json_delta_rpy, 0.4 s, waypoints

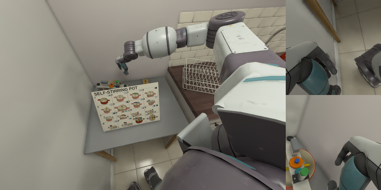R 730 -302 1026, 4 -1 -100, 100 2 4, 27, tips 24 25 134, 25 91 135, 9 54 92. L 75 221 559, -45 -1 -89, -89 0 45, 30, tips 21 -33 153, 30 -83 154, 6 -83 155. Base. Head -36 51. Camera 101 -44 1534, 51 -37 -78, -59 -81 0

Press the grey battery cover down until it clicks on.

{"right": {"position": {"x": -18.4, "y": -33.1, "z": 3.4}, "rotation": {"roll": 0.4, "pitch": -0.1, "yaw": 4.6}, "grip": 0.23, "thumb": {"thumb_x": 0.0, "thumb_y": -0.2, "thumb_z": 0.0}, "index": {"index_x": -0.3, "index_y": 0.0, "index_z": -0.1}, "middle": {"middle_x": 0.0, "middle_y": 0.3, "middle_z": -0.1}}, "left": {"position": {"x": 0.1, "y": -0.1, "z": 0.1}, "thumb": {"thumb_x": 0.0, "thumb_y": 0.2, "thumb_z": 0.0}, "index": {"index_x": 0.0, "index_y": -0.7, "index_z": 0.2}, "middle": {"middle_x": 0.0, "middle_y": 0.2, "middle_z": 0.4}}, "base": {"forward": 0.0, "left": -0.1, "turn_left": 0.0}}
